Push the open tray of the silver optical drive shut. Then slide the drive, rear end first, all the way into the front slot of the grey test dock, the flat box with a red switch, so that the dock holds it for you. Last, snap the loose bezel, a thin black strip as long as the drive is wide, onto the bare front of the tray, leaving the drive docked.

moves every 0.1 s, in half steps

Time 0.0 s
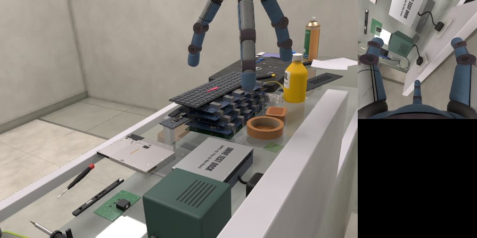C524 R523530363500600500583500444142t500418647i571541647m429541647e547468372

hold
R486500514
R463500538500502500500
R433500570
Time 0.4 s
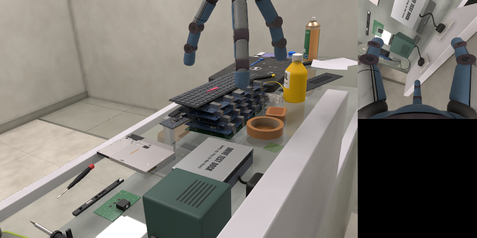C524 R520529366500600500583500444142t500418647i571541647m429541647e545468373

R406500597499504498500
R388500617499504498500
R381500626499504498500
R378500630500504500500
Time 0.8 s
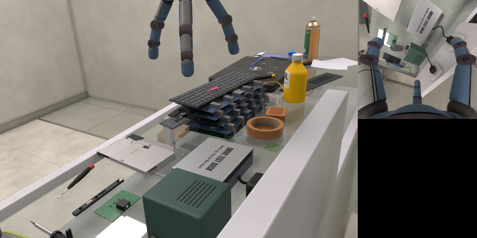C524 R503530384501600499581499442142t500418647i571541647m429541647e529468387

R378500630500506500500
R378500630
R378500630500506500500
R378500630
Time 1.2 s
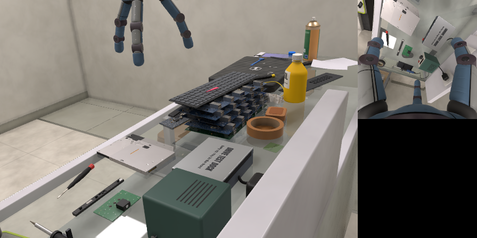C524 R483530404501600499580498439142t500418647i571541647m429541647e510468405

R378500630499504498500
R390500616499504498500
R408500597
R437500566
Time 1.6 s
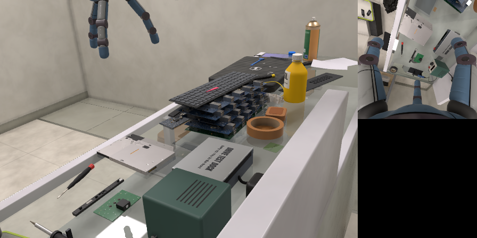C524 R466530422502600498578497438142t500418647i571541647m429541647e491468422

hold
R487500516
hold
hold
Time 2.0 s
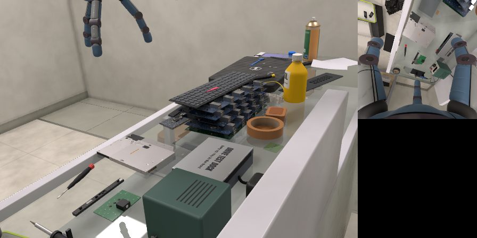C524 R463529426502600498578497438142t500418647i571541647m429541647e487468426

R500500500
hold
R500506500e502506499
R500516500e502518499
R500532500e500532500
R500546500e500546500
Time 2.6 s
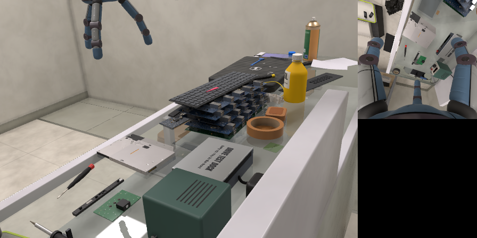C524 R463531426502600499578497438142t500418647i571541647m429541647e487470426

R500560500e502554499
R500570500e502560499
R500576500e502560499
R500574500e502560499
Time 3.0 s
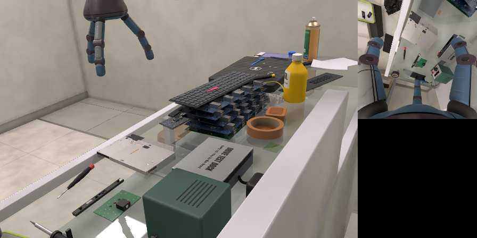C524 R463541426502600499578497438142t500418647i571541647m429541647e487479426

R500576500e502560499
R500574500e502560499
R500574500e502560499
R500572500e502560499
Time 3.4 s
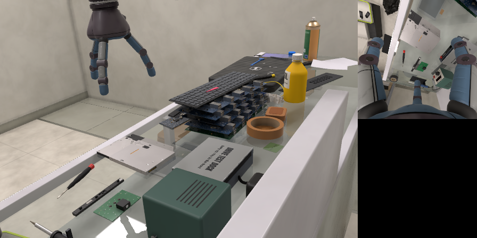C524 R463551426502600499578498438142t500418647i571541647m429541647e487489426

R500574500e502560499
R500574500e502560499
R500574500e502560499
R500574500e502560499
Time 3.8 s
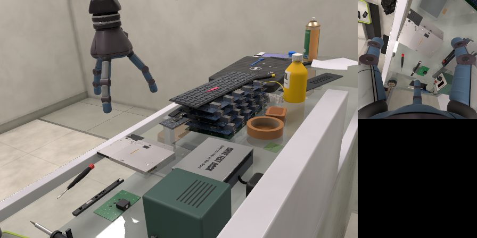C524 R463561426502600499578497438142t500418647i571541647m429541647e487499426

R500574500e502560499
R500574500e502560499
R500574500e502560499
R500570500e502560499
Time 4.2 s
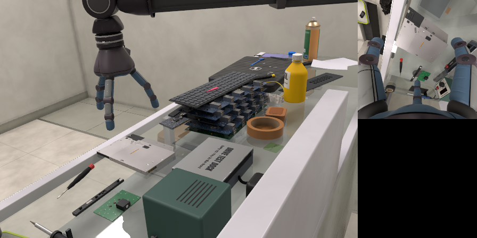C524 R463571426502600499578497438142t500418647i571541647m429541647e487509426

R500562500e500560500
R500548500e500548500
R500530500e500530500
hold
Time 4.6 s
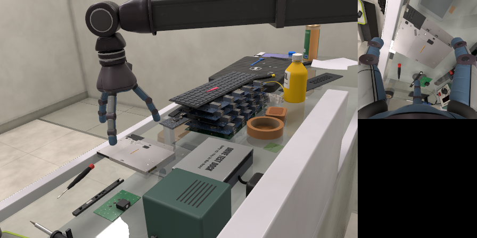C524 R463579426502600499578497438142t500418647i571541647m429541647e487518426

hold
hold
R504500500500502500500
R510500503
hold
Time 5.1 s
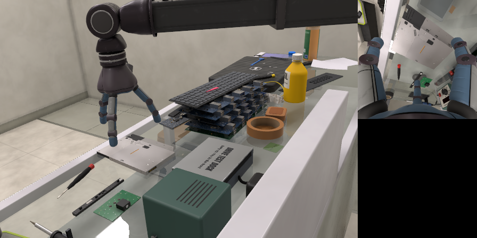C524 R464579426502600498578497437142t500418647i571541647m429541647e487518426

hold
hold
hold
R500504500
R500518500e501518502
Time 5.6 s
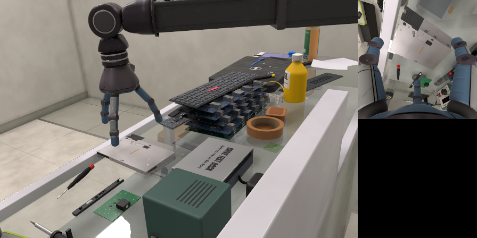C524 R465580426502600498578497437142t500418647i571541647m429541647e488518426

R500536500e501536502
R500556500e503550501
R500568500e502558499
R500572500e502560499
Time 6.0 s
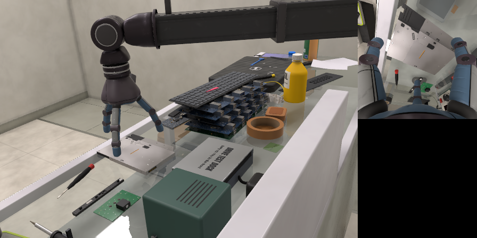C524 R465587426502600498578497437142t500418647i571541647m429541647e488525426

R500566500e502562499
R500554500e500554500
hold
hold
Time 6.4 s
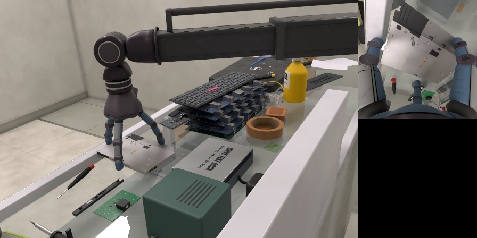C524 R464595426502600499578497437142t500418647i571541647m429541647e488534426

hold
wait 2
Ri501500500m506497501
Ri496498500m508495502
Ri493496501m508495501
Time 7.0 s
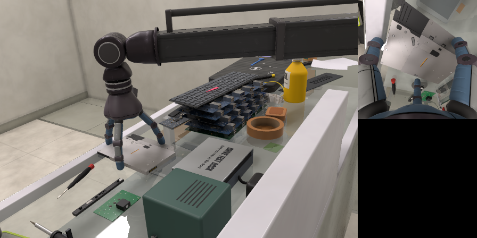C524 R465595426502600499578497437142t500418647i570540646m435537648e488534426

Rm508495501
Rm508495500
Rm508496500
Rm509496499
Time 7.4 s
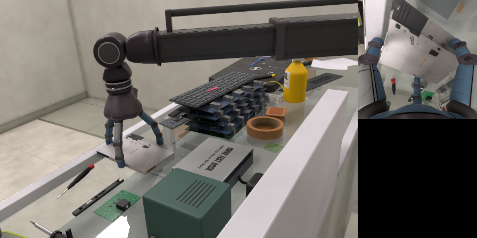C524 R465595426503600499578497437134t500418647i567538646m443532648e488534426

Rm510496499
Rm511496499
Rm512495498
Rm512494498
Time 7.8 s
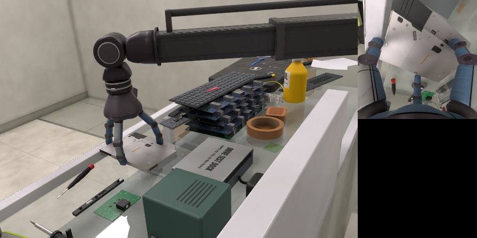C524 R465595426503600499578497437127t500418647i567538646m453528646e488534426

Rm512494498
hold
hold
hold
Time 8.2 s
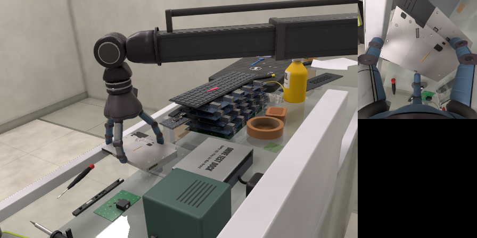C524 R465595426502600499578497437125t500418647i570539646m457524645e488534426

Rt500508500m494504501
Rt500509501m492506502
Rt500507501m491507502
Rt500504501m495504501
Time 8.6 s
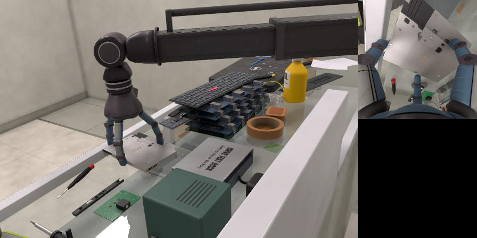C524 R465595426502600499578497437125t500425647i567539646m449530647e488534426

Rt500503500m501499500
Rm504497499
Rm504497499
Ri498499501
Rt500502500m502499500
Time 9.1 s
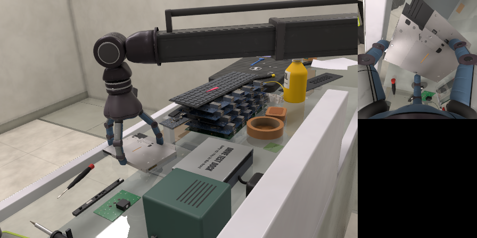C524 R465595426503600499578497437121t500428647i567539646m452528647e488534426

Rt500503500m503498500
Rt500505500i497498501m504497500
Rt500505500m505497500
Rt500504499m505497500
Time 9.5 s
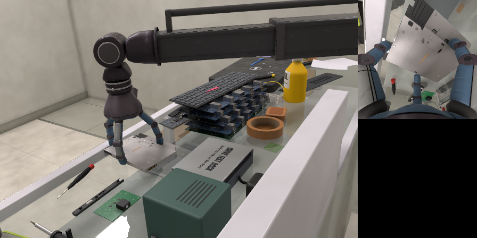C524 R465595426503600499578497437117t500432647i567538646m453526647e488534426

Rt500504499
Rt500504499i497499501m505499500
Rt500505499m504500500
hold
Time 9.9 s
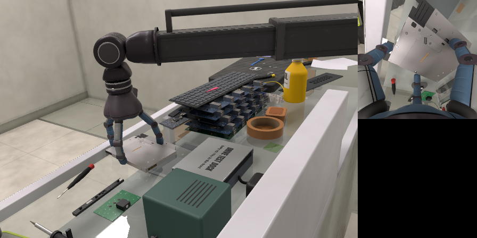C524 R465595426503600499578497437113t500437646i568538646m454526647e488534426

hold
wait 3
Rt500505501m499501500
Rt500528501m498502500
Rm497503500
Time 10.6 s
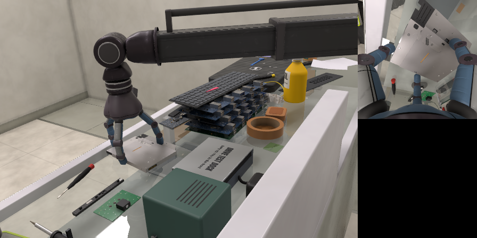C524 R465595426503600499578497437108t500446647i568539646m453527647e488534426

Rt500530497
Rt500530493m500501500
Rt500529491m502499500
Rt500526491m503497500
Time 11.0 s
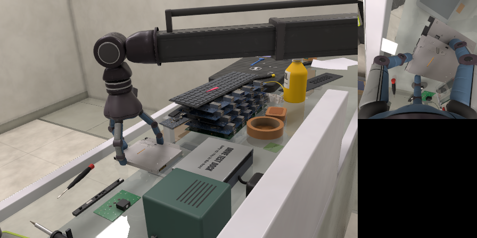C524 R465595426503600499578497437085t500484642i567539646m451529647e488534426

Rt500520494m505495500
Rt500507501m507494499
Rt500488508m509494499
Rt500479509m509496499
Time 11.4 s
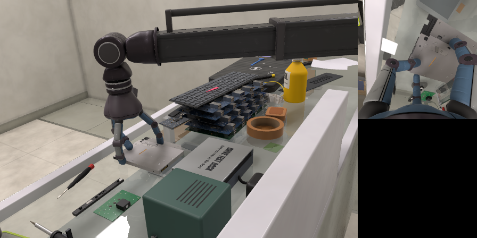C524 R465595426503600499578497437072t500499638i568538646m453524646e488534426

Rt500471509m501504500
Rt500467510m499508501
Rt500463510m498511502
Rt500459508m498509502
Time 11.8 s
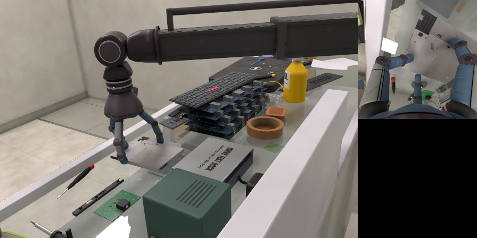C524 R465595425502600499578498438086t500482642i569538646m453531647e488534426

R499506503m500500501
Rt500470507m501494499
hold
hold
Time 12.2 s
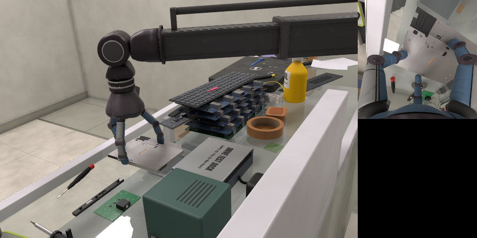C524 R465594426499600501578501437094t500468645i567538647m452530647e490534425

Rt500487504
R493508503t500496501i499500500m500501500
Rt500499500i501500500m499502501
Rt500498501i501500501m499502501
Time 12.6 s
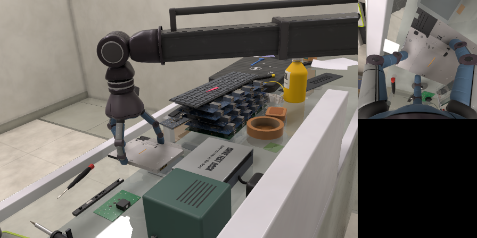C524 R465595426500600501578501437094t500470642i568540646m451530647e489534425

Rt500495503i501500501m498502501
Rt500493503i502500501m498502500
Rt500486504m494503500
Rt500471504i502500500m489505499
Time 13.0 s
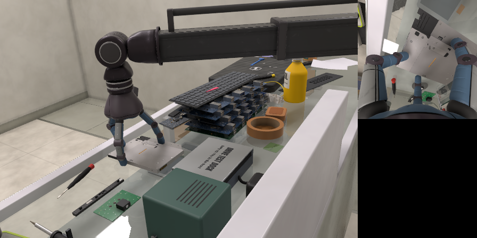C524 R465595426501600500578499437098t500471641i570541647m448533647e488534426

Rt500457504i502500500m485507499
R496504501t500439499m485507499
R494502502t500437494
R491494504t500453492i499500500e490486512
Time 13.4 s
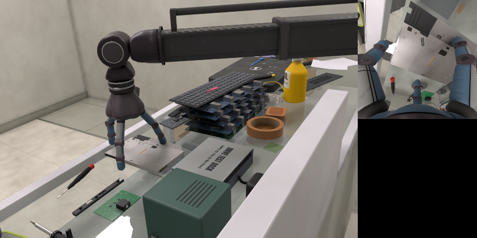C524 R465596426501600500578500437142t500415644i573542646m430541646e489534425

R498472501t500498500e490472508
R500462500t500513507e498464507
R498472501t500513507e501472504
Rt500508503
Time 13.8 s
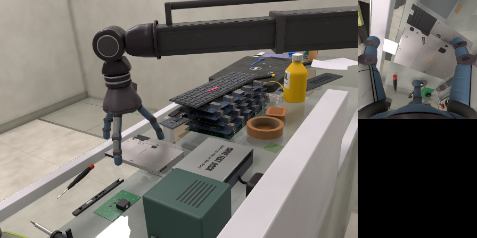C524 R464591426502600499578497437142t500414645i571541647m429541646e488530426

R502494499
hold
hold
hold
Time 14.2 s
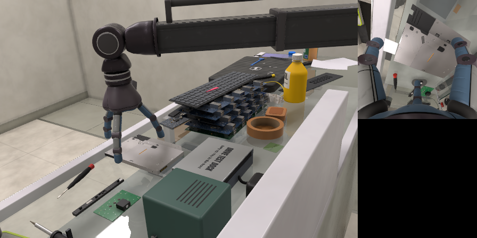C524 R465590426502600498578497437142t500418646i571541647m429541646e488529426

hold
R518500497500494500500
R536500493500488500500
R536500493502486499500
hold
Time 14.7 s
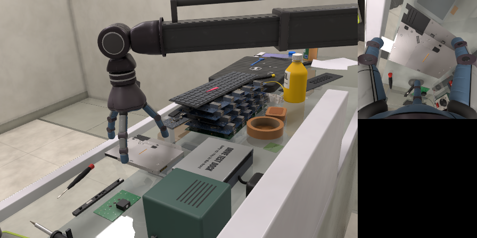C524 R468590425502600499581497441142t500418646i571541647m429541646e492529426

R508500499
R502500499
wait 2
R500504500
R500514500e501514502
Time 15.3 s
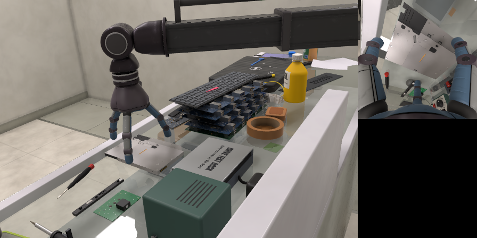C524 R470590425503600499582498442142t500418646i571541647m429541646e493529425

R500526500e501526502
R500532500e501532502
R500524500
hold
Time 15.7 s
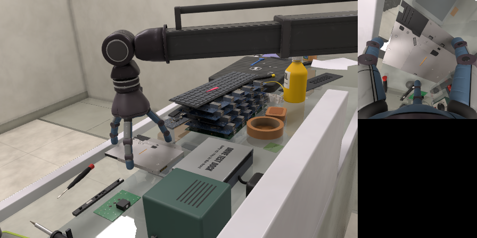C524 R470595425503600499582497442142t500418646i571541647m429541646e493533425

hold
hold
Ri496498500m505497500
Ri491495502m509494502
Ri491495502m510494502
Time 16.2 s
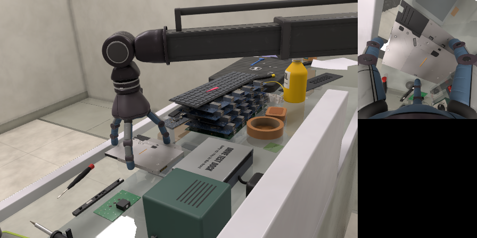C524 R470595425503600499582498442138t500418646i565538648m436537647e493533425

Ri490494501m511494501
Ri490494501m509495501
Ri489493501m508495500
Ri487493500m509495499
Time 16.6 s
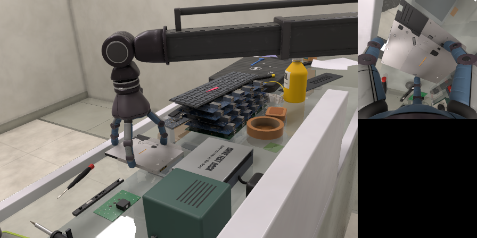C524 R470595425503600500582497442126t500419646i558533648m443532648e493533425

Ri485492500m511495499
Ri483492500m513496499
Ri480492500m517496499
Ri476492499m520496499
Ri474493500
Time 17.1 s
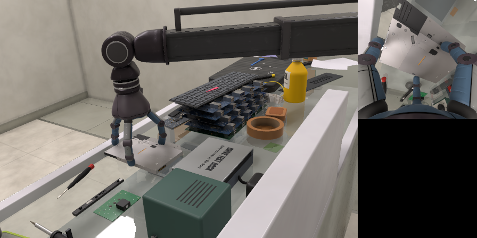C524 R470595425503600500582497442121t500418646i555529647m445529646e493533425

hold
R496504501499500503500
hold
R496508500
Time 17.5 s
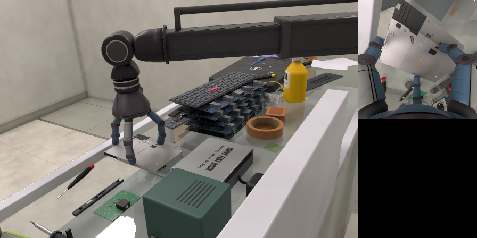C524 R470594425504600499582496442116t500418646i551528647m448528646e492533425

R496510500
hold
hold
hold
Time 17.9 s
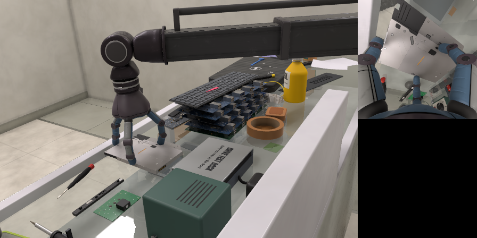C524 R470595425505600498581495442117t500418646i550528647m447528645e491534426

hold
Rt500513501
Rt500528506
Rt500537505
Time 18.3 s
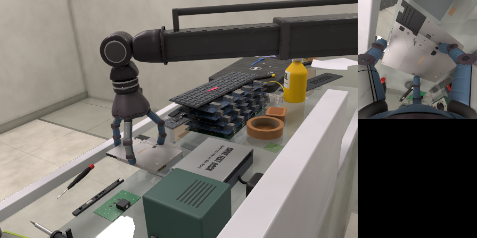C524 R470595425506600498581494442110t500428648i550528647m447528645e491534426

Rt500537502
Rt500538500
R494508500500500500500t500538497
Rt500538493
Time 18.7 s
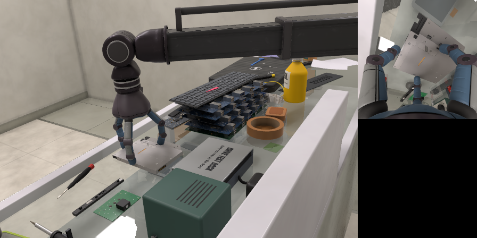C524 R470595426503600500582498442093t500455651i550530647m447530645e492534425

Rt500537490
hold
Rt500509496
Rt500509495
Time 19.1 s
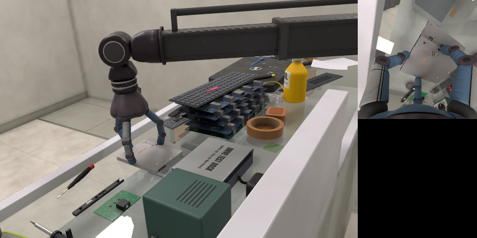C524 R469595426506600499581495442084t500473648i550533646m446534644e490534426

R486504508t500511494
R469504527502498506500t500514493
R452504542504496505500t500516493
R441504554505494507500t500514495
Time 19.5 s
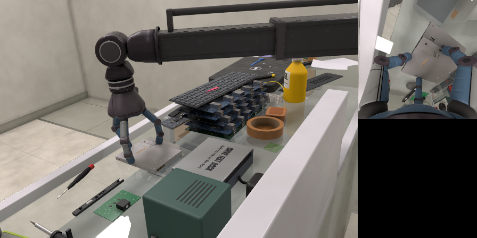C524 R467595428507600498582493443082t500480643i549537647m446537644e487534429

R438504558
R439506559504496505500
R453506550t500483507
R468506534504498505500t500476509
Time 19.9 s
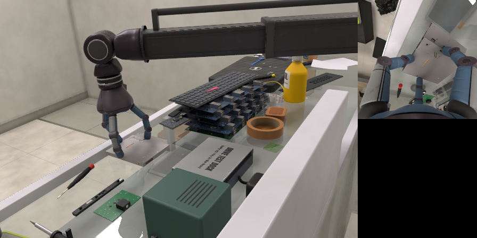C524 R458595436506600498583494445079t500484642i549538647m446538645e479534436

Rt500472509
Rt500469508
Rt500467508
Rt500467507
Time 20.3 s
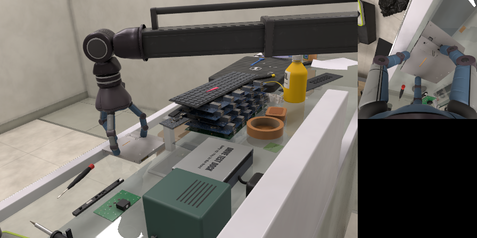C524 R457595438505600500583496445089t500465649i548533647m446533645e478534437

R494508500500500500500t500513497
Rt500524492
R494508502499500498500t500531488
Rt500525487
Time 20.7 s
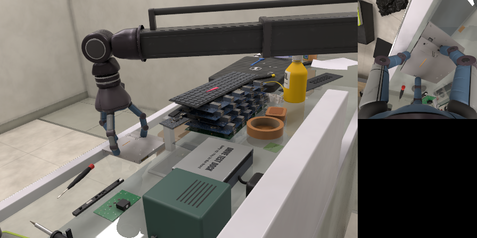C524 R457595438507600498583493445082t500476646i548534647m445535644e477534438

hold
R499504496t500519490i509504500m493503501
Rt500509498i510503501m493501502
Rt500500503i512500501m492496502
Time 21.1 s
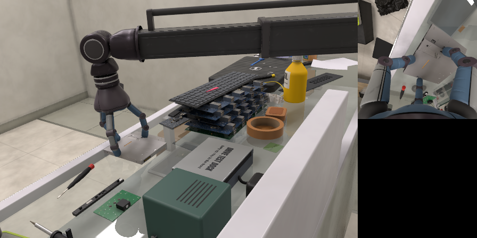C524 R457595438508600498583493445082t500490640i551541646m441540645e477534438

Rt500484509i512495501m492497501
R501500502t500469511i512492501m493503499
Rt500461510i508496501m497505499
R500500500t500467505i504505500
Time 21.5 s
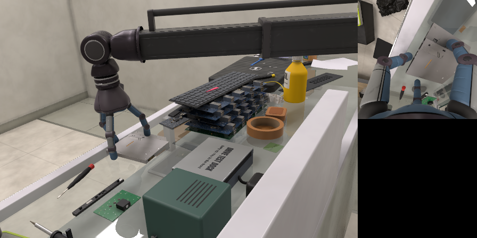C524 R457595438506600499583495445101t500476647i565535648m433540645e478534436

Rt500470503i500507500
Rt500480501i498506499
R493504503t500488501i498503500
Rt500497500
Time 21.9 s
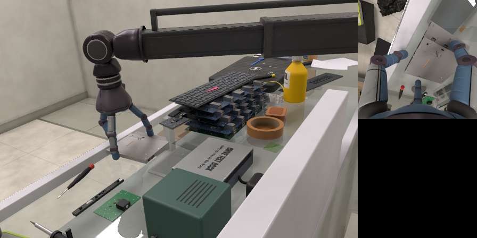C524 R458595437505600499584495445108t500469646i565542647m433541645e479534436

R491502505t500505500i499501500
R494502502t500512498
Rt500518496
R500500500t500519494
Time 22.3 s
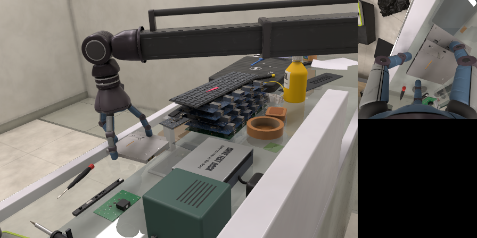C524 R457596438505600499583495445100t500481644i564544647m433541645e478534437

R500492500t500501500i500499500e500492500
R500476500t500488504e500476500
R500460500t500484505e502460499
R500452500t500491503i502498500m500499501e502454499
